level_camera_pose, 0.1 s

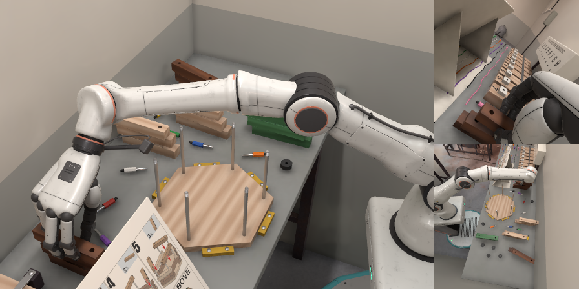R -286 880 707, -7 99 -15, -42 -17 -89, 24, tips 22 44 176, 33 90 177, 9 89 177, -14 57 89, -30 56 80. Base. Camera 969, 0 65 76, 100 0 0
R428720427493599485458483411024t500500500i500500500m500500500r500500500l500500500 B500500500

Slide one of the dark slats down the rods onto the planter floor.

R430713429492599485452483414009t504537486i498483494m499482492r500501496l501500497
